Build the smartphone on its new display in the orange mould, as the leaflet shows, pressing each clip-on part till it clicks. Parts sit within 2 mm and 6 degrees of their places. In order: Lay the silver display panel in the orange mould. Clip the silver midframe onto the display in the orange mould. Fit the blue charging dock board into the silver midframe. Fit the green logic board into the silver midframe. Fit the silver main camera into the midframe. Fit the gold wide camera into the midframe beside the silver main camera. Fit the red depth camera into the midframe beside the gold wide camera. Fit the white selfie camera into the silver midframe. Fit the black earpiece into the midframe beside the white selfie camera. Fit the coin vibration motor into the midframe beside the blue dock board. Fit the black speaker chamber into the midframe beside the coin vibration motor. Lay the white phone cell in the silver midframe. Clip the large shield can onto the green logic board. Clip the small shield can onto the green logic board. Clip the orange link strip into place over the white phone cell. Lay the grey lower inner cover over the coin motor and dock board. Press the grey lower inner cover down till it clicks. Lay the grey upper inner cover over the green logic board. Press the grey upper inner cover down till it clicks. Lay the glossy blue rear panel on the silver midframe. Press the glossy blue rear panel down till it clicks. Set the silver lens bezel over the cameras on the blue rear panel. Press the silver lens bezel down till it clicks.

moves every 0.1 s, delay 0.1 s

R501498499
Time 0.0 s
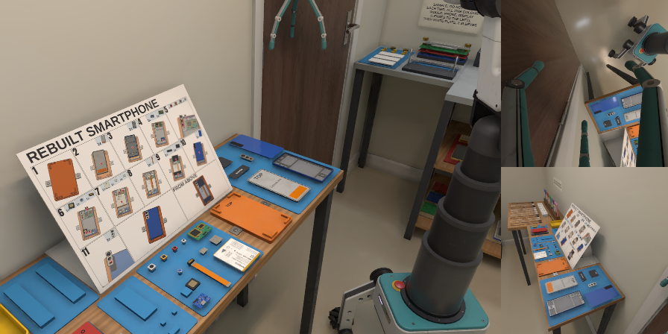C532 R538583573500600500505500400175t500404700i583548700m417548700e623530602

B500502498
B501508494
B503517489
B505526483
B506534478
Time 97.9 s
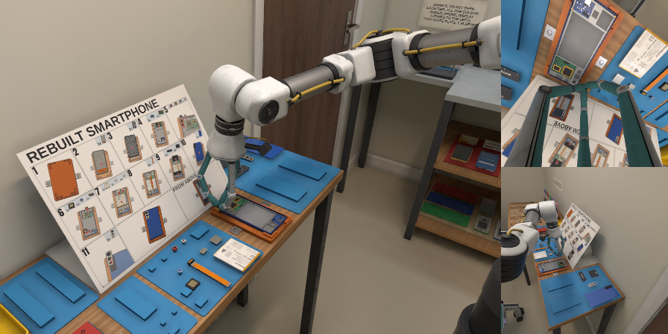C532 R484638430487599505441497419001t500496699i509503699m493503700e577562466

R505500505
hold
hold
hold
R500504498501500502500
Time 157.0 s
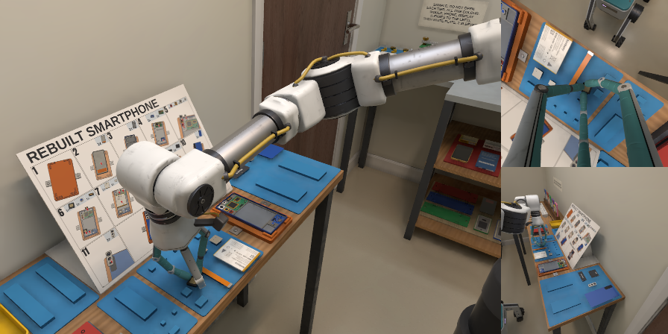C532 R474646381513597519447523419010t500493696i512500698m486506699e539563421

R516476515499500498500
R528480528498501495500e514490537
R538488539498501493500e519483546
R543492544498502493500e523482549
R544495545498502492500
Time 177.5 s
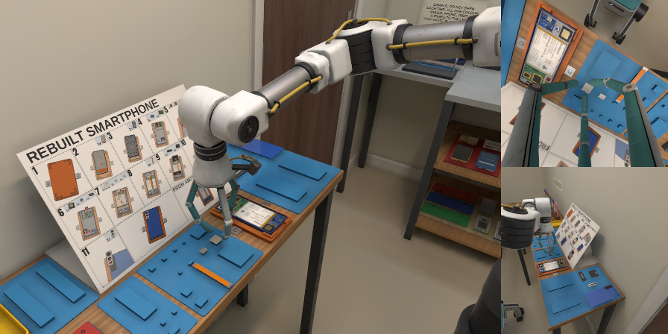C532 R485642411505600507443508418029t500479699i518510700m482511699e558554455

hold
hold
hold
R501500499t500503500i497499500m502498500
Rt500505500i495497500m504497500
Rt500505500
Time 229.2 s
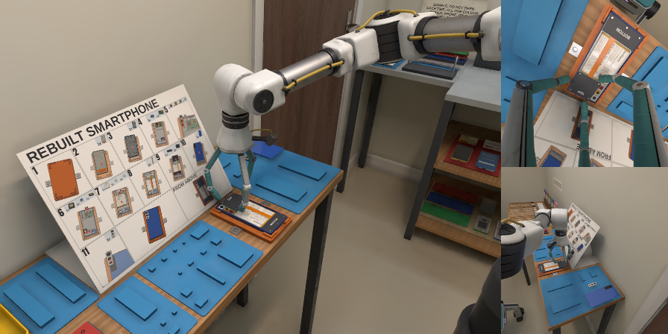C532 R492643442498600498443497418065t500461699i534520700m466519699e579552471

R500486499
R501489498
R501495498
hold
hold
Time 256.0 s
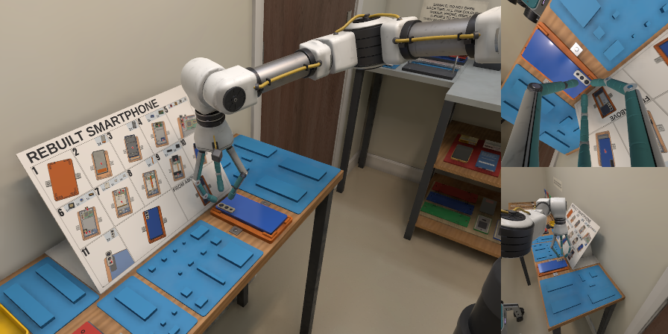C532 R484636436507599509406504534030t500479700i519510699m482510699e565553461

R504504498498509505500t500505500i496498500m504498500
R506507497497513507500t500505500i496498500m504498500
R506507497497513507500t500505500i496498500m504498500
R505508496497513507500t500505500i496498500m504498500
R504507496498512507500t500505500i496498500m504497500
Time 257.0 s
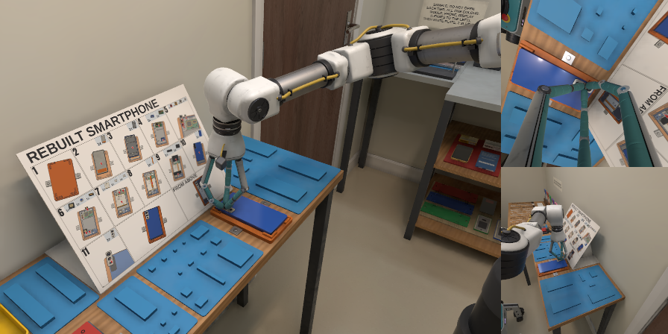C532 R486642434495600502418495557003t500493699i508505699m493504699e575560466

R500515499t500504500i496498500m505498500
Rt500501500i499499500m501499500
R500514500t500510496i488492494m513492494
R500504500t500520491i476486487m525485487
R499492500500500499500t500528487i467481481m534481481e500492503
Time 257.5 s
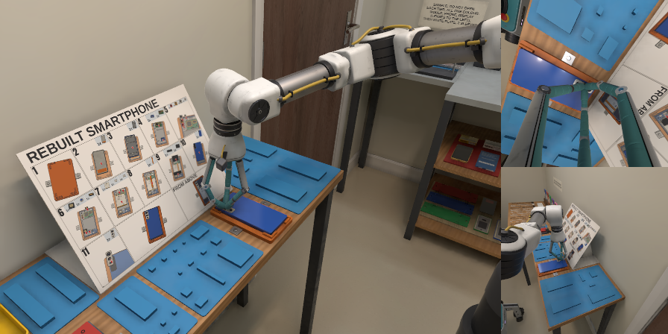C532 R486643434495600502418495557000t500495698i504503698m495503698e574560465

R495481503499500497500t500526488i469482482m532482482
R492474505498501496500
R494479503498501496500t500498502i501500501m499500501
Rt500500502i499498501m502498501
Ri498498501
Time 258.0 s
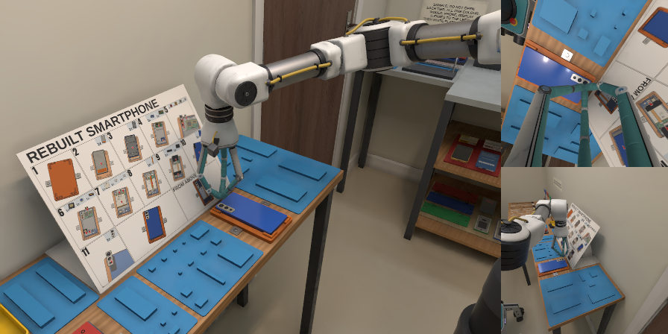C532 R484636436500600500418500558000t500495699i505503699m495503699e572556465

Rt500508497i489493496m511494496
Rt500519491i476486487m524486487
Rt500529486i465479479m535480479
R500499499t500520491i474484486m526485486
Rt500511496i485491493m515491493
R502497498t500505498i491494496m509495496
R508486495t500496499i500500498m501500498
R517475492t500479501i516509500m484509500
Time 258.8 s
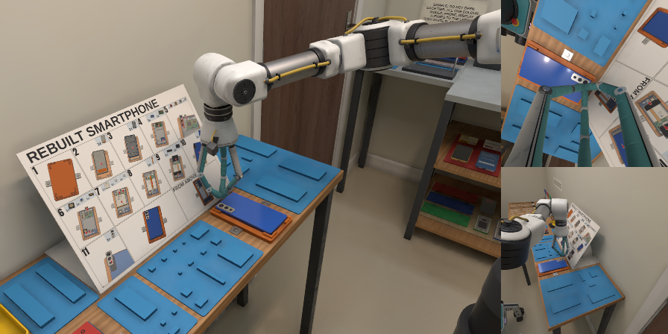C532 R485636436500600500418500558000t500495699i504503700m495503700e571555465

R532469486t500469500i526516500m474516500
R546471481t500474501i525514501m475515501
R554475478i514508500m486508500
R557476476m496502500e535491519
R557476476i501500500
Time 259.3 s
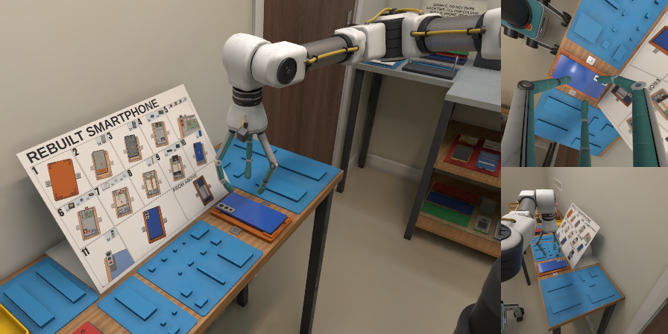C532 R502624429499600500418499558061t500463699i532519700m468519700e581552472

R557476476
R554478477t500501500i499499500m500499500
R549479479
R540483483
R529487487
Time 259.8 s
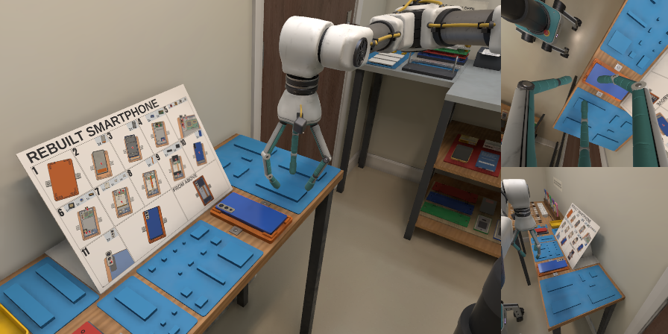C532 R524615421499600500418499558061t500464699i532519700m468519700e595549478

R516493492
hold
hold
R500499498500500500500
hold
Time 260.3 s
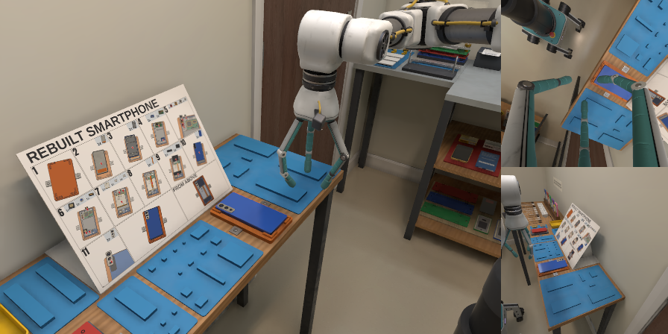C532 R532612418500600500418500558060t500464700i531518700m468518700e598547479

hold
hold
hold
hold
hold
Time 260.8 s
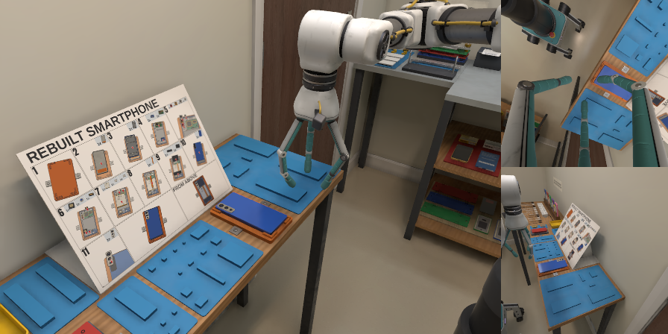C532 R532612418500600500418500558060t500464700i531518700m468518700e598547479

hold
hold
hold
hold
hold
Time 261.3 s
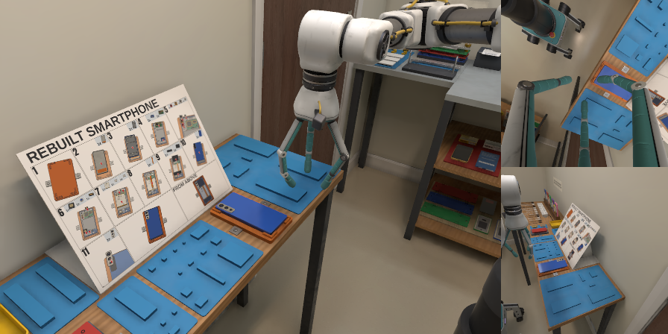C532 R532612418500600500418500558060t500464700i531518700m468518700e598547479

done
